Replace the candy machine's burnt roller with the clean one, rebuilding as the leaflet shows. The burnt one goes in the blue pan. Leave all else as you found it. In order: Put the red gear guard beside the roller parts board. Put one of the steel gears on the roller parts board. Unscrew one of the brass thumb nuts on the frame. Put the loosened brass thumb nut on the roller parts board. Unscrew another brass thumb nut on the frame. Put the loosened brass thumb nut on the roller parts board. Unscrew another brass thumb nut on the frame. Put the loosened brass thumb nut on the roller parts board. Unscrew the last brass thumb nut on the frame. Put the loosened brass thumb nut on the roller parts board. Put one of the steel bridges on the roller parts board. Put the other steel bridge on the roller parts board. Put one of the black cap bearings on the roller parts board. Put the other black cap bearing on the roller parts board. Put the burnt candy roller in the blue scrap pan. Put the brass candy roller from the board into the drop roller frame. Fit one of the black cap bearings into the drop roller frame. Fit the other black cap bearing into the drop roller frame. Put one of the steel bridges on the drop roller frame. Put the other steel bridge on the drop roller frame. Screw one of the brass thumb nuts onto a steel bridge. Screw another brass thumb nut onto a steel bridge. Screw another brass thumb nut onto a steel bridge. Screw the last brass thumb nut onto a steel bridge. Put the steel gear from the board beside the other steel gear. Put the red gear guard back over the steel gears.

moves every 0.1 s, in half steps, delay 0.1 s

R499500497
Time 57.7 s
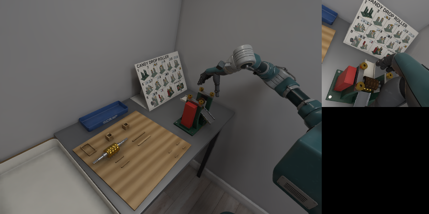C537 R569604434500600500446500584096t515488623i521606624m504606625r487607622l472604602e653587444

hold
Ri501500500r500489501l500498501
Ri502500500m501500500r500458494l502476507
Ri502500500m502500500r502437467l506446496
Rm502500500r503451448l507440468
Rl505463455
Rl501490466
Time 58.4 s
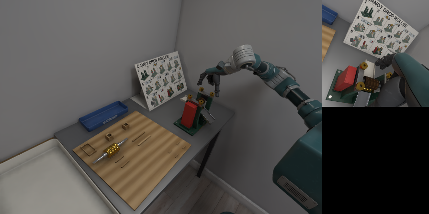C537 R569604434500600500446501584096t515488623i523605624m506606625r489542589l477548596e653587444

Rl500500486
Rr500500498l500502495
R499496497r500501496l500501497
R499488497e500490500
R500478496r500500498e500480500
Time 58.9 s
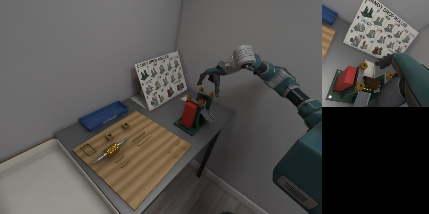C537 R569604434500600500446501584096t515488623i523606624m506606625r490540569l478539561e653587444

R500468496r500500499e500468500
R499460497e500462500
R499448497e500454500
R498440496e498448499
R498446496e500450500
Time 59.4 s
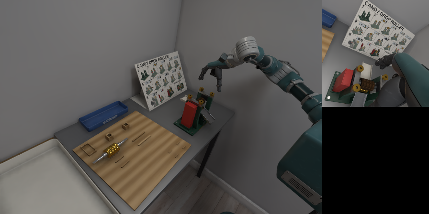C537 R569596434500600500446501584096t515488623i523606624m506606625r490540566l478539560e653578444

R499450497e500452500
R499454497e502456501
R499452497e502454501
R500454496e502454501
R500450496e500452500
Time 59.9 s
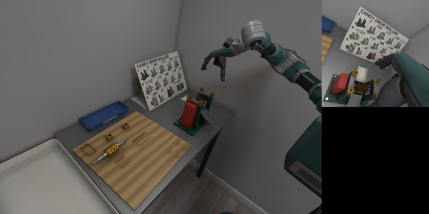C537 R569583434500600500446501584096t515488623i523606624m506606625r490540566l478539560e652566444

R499448497e500452500
R499452497e500454500
R498454496e502456501
R499454497e502456501
R499450497e500452500
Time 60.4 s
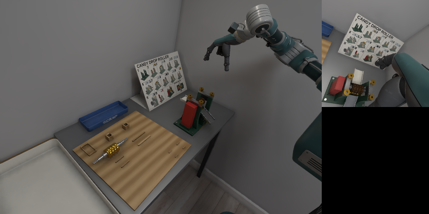C537 R569570434500600500446501584096t515488623i523606624m506606625r490540566l478539560e652554444

R500452496e502454501
R500452496e500452500
R499450497e500452500
R499450497e500452500
R498450496e500452500
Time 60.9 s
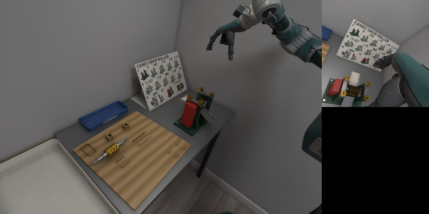C537 R569557434500600500446501584096t515488623i523606624m506606625r490540566l478539560e652539444

R499454494e500454500
R499458494e502458501
R500468496e503466502
R499478497e503478502
hold
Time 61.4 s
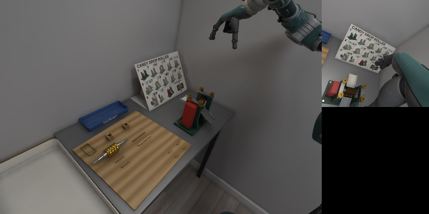C537 R569547434500600500446500584096t515488623i523606624m506606625r490540566l478539560e652530444

hold
hold
hold
hold
hold
B501501504
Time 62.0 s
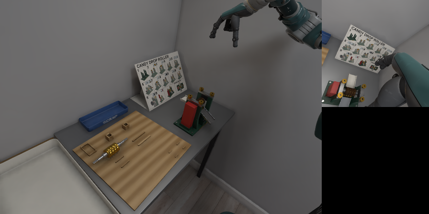C537 R569546434500600500446501584096t515488623i523606624m506606625r490540566l478539560e653529444

B503504511
B506507521
B509511531
B512513541
B514517549
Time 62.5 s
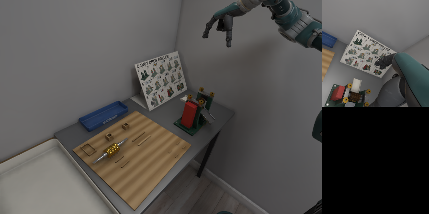C537 R559546429500600500441500580096t515488623i523606624m506606625r490540566l478539560e643529445

B516519557
B517522564
B519524570
B520526575
B522528580
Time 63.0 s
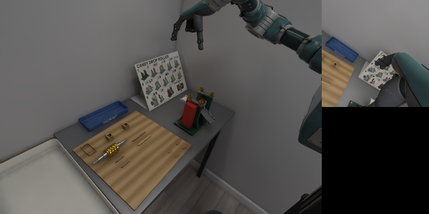C537 R525546409500600500425501566096t515488623i523606624m506606625r490540566l478539560e607529443

B522529585
B523530587
B523530589
B524531589
B524531589
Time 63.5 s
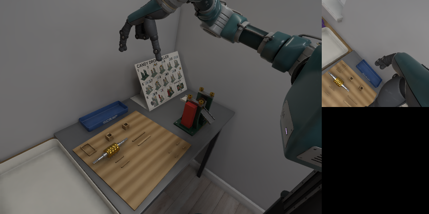C537 R487546371501600500409501541096t515488623i523606624m506606625r490540566l478539560e556529428

B523530587
B522529584
B521528581
B521526576
B519524571
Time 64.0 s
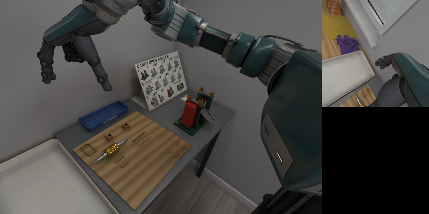C537 R463546323501600500401501512096t515488623i523606624m506606625r490540566l478539560e512529397

B518522564
B515519557
B514516549
B511513540
B509511531
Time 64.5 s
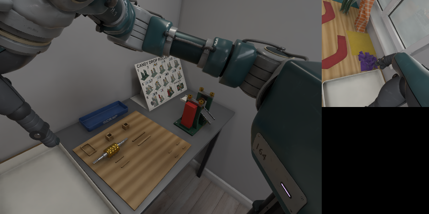C537 R455546287501600500400501492096t515488623i523606624m506606625r490540566l478539560e486529368

B506507522
B504504513
hold
hold
hold
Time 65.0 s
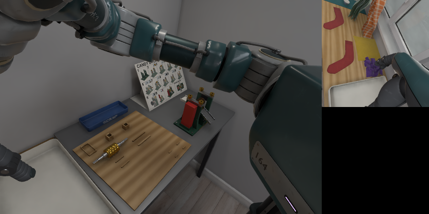C537 R454546277500600500401500486096t515488623i523606624m506606625r490540566l478539560e479529357

hold
hold
hold
hold
hold
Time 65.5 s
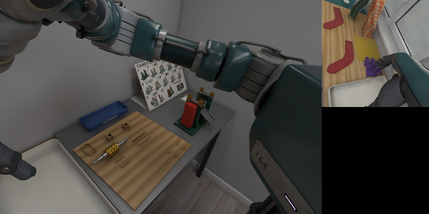C537 R454546277501600500401501486096t515488623i523606624m506606625r490540566l478539560e479529357

E499500
E486501
E461504
E426507
E392510
E365513
E349514
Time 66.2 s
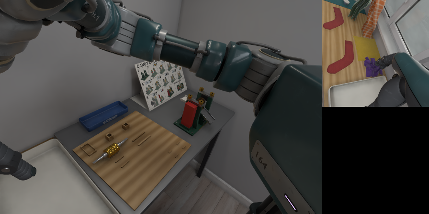C537 R454546277501600500401501486096t515488623i523606624m506606625r490540566l478539560e479529357

E345515
E354514
E375512
E406509
E443505
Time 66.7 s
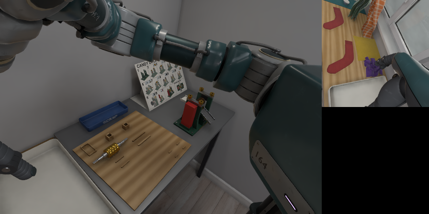C537 R454546277501600500401501486096t515488623i523606624m506606625r490540566l478539560e479529357

hold
hold
hold
hold
hold
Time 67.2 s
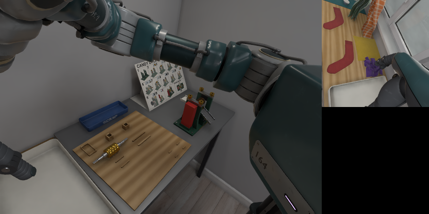C537 R454546277501600500401501486096t515488623i523606624m506606625r490540566l478539560e479529357

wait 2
R505502496498500499500
R508504491497498498500
R511510486491498495500
R516514477487496490500
R520518470482496487500
R526520464477494484500
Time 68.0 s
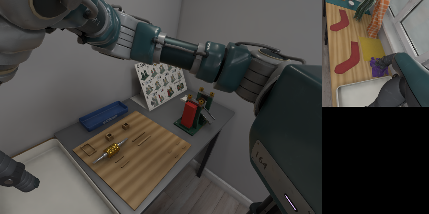C537 R456549273505600493401504484096t515488623i523606624m506606625r490540566l478539560e479531357

R532524458472494481500e499536509
R539524454468494476500
R546522450464496471500
R552518447459496464500
R555510447455498459500e506562510
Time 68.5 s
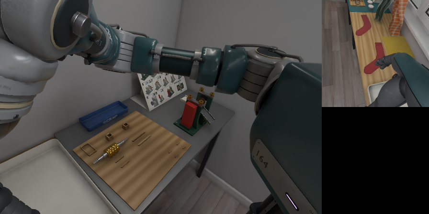C537 R465554262525591468404518477096t515488623i523606624m506606625r490540566l478539560e478541357

R559502447452498455500e508564510
R562492451448500450500e512570507
R564480454446502442500e516578507
R559470463444504437500e522582513
R553458473443506431500e529584515
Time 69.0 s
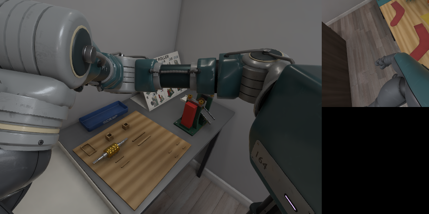C537 R481551248556551435418544463096t515488623i523606624m506606625r490540566l478539560e481558359

R542446483440508425500e535588516
R532436498440510418500e541590513
R513430513441510411500e547590514
R496428530441510407500e555590517
R474432547439510403500e564588517
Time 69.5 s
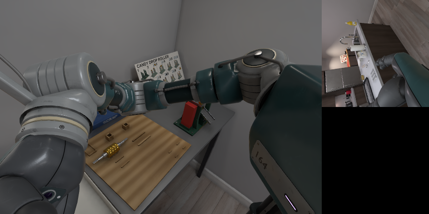C537 R487531248554462425457565437096t515488623i523606624m506606625r490540566l478539560e492583363

R454442566438510400500e572588520
R434456584437510398500e579584519
R419478601435510394500e587580519
R408502615433510393500
R403530628433510393500
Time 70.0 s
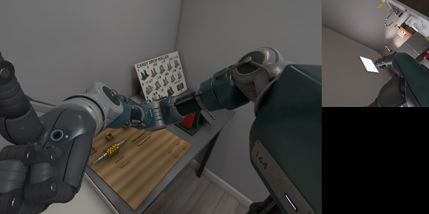C537 R468520272485409462500538408096t515488623i523606624m506606625r490540566l478539560e511602368

R402556637431512394500
R410586647429514397500
R420608657427520403500
R435618676428530413500
R456626692435542422500e620534502
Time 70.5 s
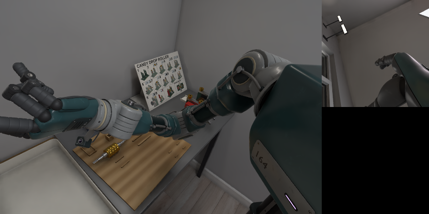C537 R443543313417448519492477403096t515488623i523606624m506606625r490540566l478539560e539614373

R481640700442548426500e622526498
R511652697445550428500e623516496
R540658687449550430500e623506496
R570660676454552433500e621496495
R593650669456550437500e615490494
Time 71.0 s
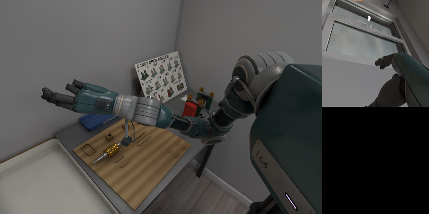C537 R448583363424520562436459435096t515488623i523606624m506606625r490540566l478539560e569617374

R602624661457550447500e600486492
R601596651460546458500e581484492
R602576637464546467500e571482491
R608562627465544472500e566480490
R616550613468542476500e562478490
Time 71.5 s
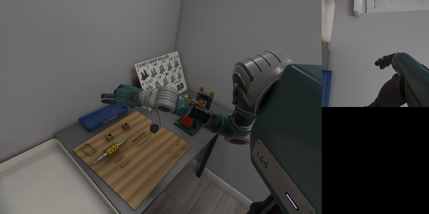C537 R473607398462561569408471475096t515488623i523606624m506606625r490540566l478539560e588613373

R619538601469540477500e558476493
R619530589471540483500e554474495
R615520577469540486500e550472497
R609514567468540491500e547470500
R602504556468540495500e540470503
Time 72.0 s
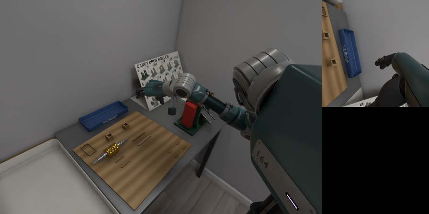C537 R504616420495583556402484514096t515488623i523606624m506606625r490540566l478539560e603607371

R595498547470540496500e536470505
R587492538473536498500e534470506
R578486533475532499500e531470507
R571484526479530499500e527474505
R562480521481528500500e523476504
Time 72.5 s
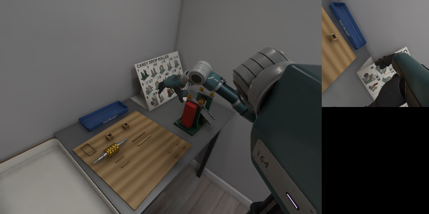C537 R529615431510595531413494549096t515488623i523606624m506606625r490540566l478539560e615598371

R554480516486524501500e521478503
R547480511487520502500e519478504
R539482509490516501500e516482505
R532484505490514501500e511484504
R524486503493512500500e507488504
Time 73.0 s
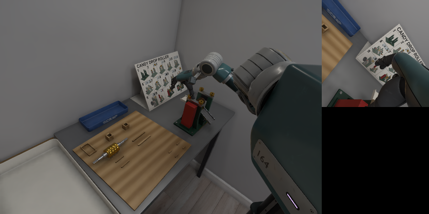C537 R541611434513598518423499563096t515488623i523606624m506606625r490540566l478539560e620593371

R517490503496508500500e505490503
R509494501498504499500e502494504
hold
R499498497500502500500
hold
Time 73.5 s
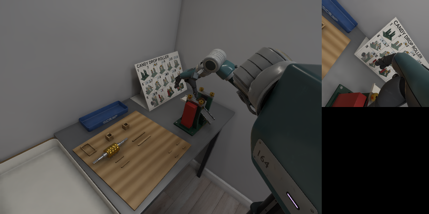C537 R543609434513598515425500567096t515488623i523606624m506606625r490540566l478539560e621592371

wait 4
R498498496
hold
hold
R498500496
hold
Rt500501500i500497501m500499500
R507510500t500506501i500490501m500493500
R520524505t500512501i500487501m500488500
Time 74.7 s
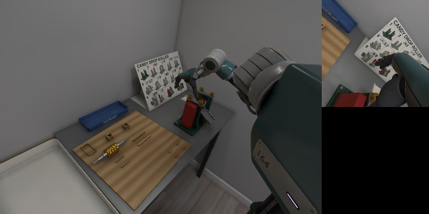C537 R543609434513598515426500567096t515489623i523604625m506606625r490540566l478539560e621592371

R537542513t500507501i501495500m500488500
R548552517t500505500i501496500m500495500
R546552516503498499500i500499500
R537542513t500517501i499491501m500493500r500500498l501500498
R521526508t500503500i500499500m500498500r499500500l501500500
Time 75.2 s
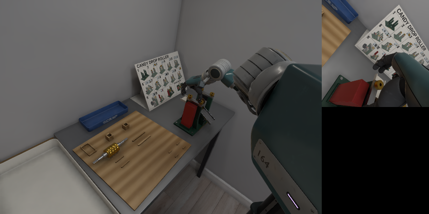C537 R554621438513598516425500566074t515503625i524591626m506592625r490540566l478539560e625593360

Rt500499500r500500501
Rr500500501
hold
hold
R499512497t500502500i500497500m500496500
R499526497t500503500i500496500m500495500
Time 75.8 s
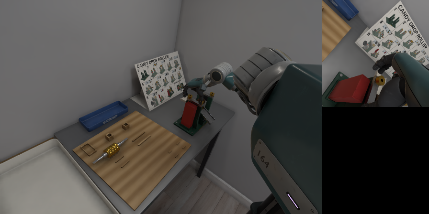C537 R555622439513598516425499566074t515502625i524591626m506591625r490540566l479539560e625593359

R499536497500502500500t500503500i500496500m500495500
R498536496t500503500i500496500m500495500
R498534496t500503500i500496500m500495500
R499530497t500503500i500496500m500495500
R498524499t500503500i500496500m500495500
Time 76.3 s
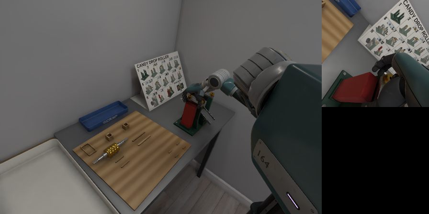C537 R556630439514598516426500567063t515506625i524585626m506584625r490540566l479539560e623595356

R498518499t500503500i500496500m501500500
Rt500503500i500495500m500501500
Rt500504500i500495500
Rt500505500i500497500m500496500l500500499
Rt501520498i499491499m500490498r500500497l500500498
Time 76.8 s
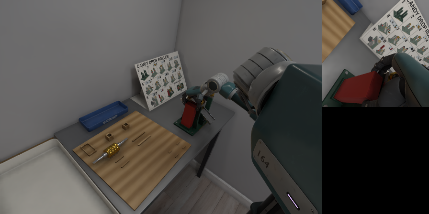C537 R556634439514598516426499567057t515509625i524580626m506582625r490540566l479539560e623597355

Rt502533494i498484497m500484496l500500497
R498498496t503536492i498482497m499483495r500500497
R498484496t503537491i498480496m499481495r500500497l501501497
R498468496r500500497
R492466490r500500497l501501498
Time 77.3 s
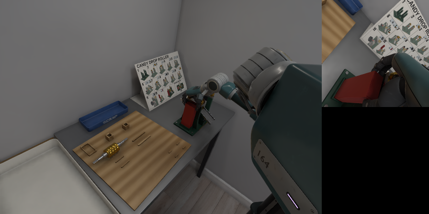C537 R556634439514598516426500567053t515512625i523579625m506580625r490540563l479539556e623596355

R483476481r500500497l500500498
R469486463
R452490451r500501497l500500498
R439494454
R428496473500498500500
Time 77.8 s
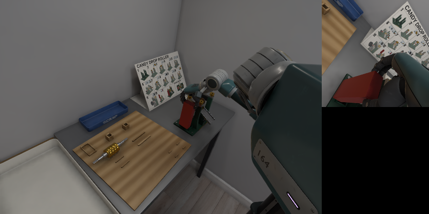C537 R550628433514598516426499567053t515512625i523579625m506580625r490540558l479540553e622597355

R408496501r499501499l500501499
R393498523500496500500
R381496536
R377496539500496500500r500501499l500501499
R374494539500496500500
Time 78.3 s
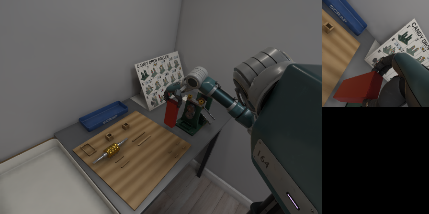C537 R527628434513598516424500565053t515512625i523579625m506579625r490542557l478541552e607605370

R375496538500496500500
R375494538
R380496538502496501500
R388496536
R403502531502496501500
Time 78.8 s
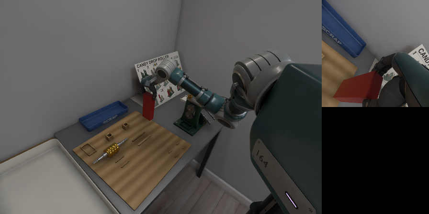C537 R493628446513598516422500563053t515512625i523579625m506579625r490542556l478542551e575605392

R432516520
R461534511
R485538502
R497530498
R502516497
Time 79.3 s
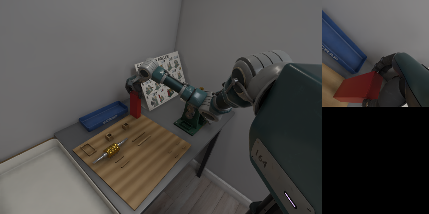C537 R480633451513598516422500562053t515512625i523579625m506579625r490542556l478542551e567604395

hold
hold
hold
hold
Rt501537491i499480496r500501500
Rt500519497i500490499m500490498
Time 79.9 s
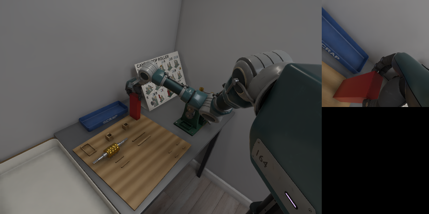C537 R480635450513598517421500562053t515512625i523579625m506580625r490543556l478542551e567605394

Rt501500500i499500500m500499500r500499500
Rt501499500i499501500m500501500r500499500
R502496497t501499500i500502500m500502500
Rt500499500i500502500m500502500
Rt500498500i500503500m500503500
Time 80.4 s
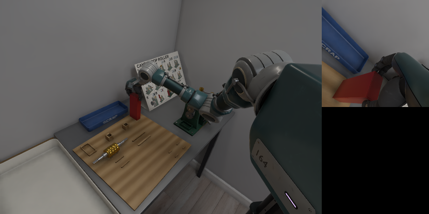C537 R480635450513598517421500562058t515509625i523582625m506582625r490542556l478542551e567605394

R501488498t500493500i500508500m500508500r500499504l500498503
R501472498t500495500r500499503l500499503
R507456497503500499500t500498500i500503500m500504500r500499507l501498506
R513452494505500496500l501500503
R527462486511498490500t500501500l500500503
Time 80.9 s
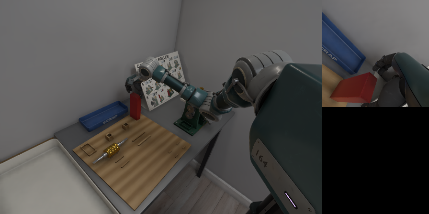C537 R481629450513598518421499562070t515504625i523589626m506589625r490541562l478540556e567604395

R543480479520498482500t500501500r500500502l500500502
R567496470529498471500r500500502
R586504461539496462500
R601508455545496455500r500500501l500500501
R610510451550496451500
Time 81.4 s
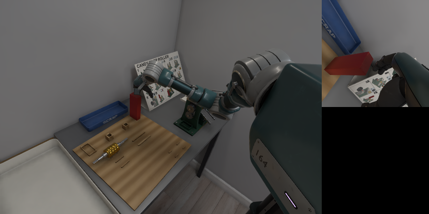C537 R496625444533586540420503560069t515504625i523588626m506589625r490541565l478540558e576602395

R614518454550498448500e574472500
R615528455550498448500l501499501
R612540460550498448500
R611552461547498449500
R607554466545500452500
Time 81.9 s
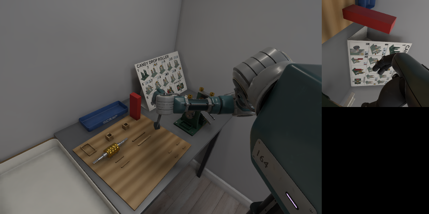C537 R525630434560541569422512561069t515504625i523588626m506589625r490540566l479539560e595596393

R600552469540500456500e539510462
R586542484532500466500e542522441
R573534502521500476500e540512452
R558522520513500487500
R543514530
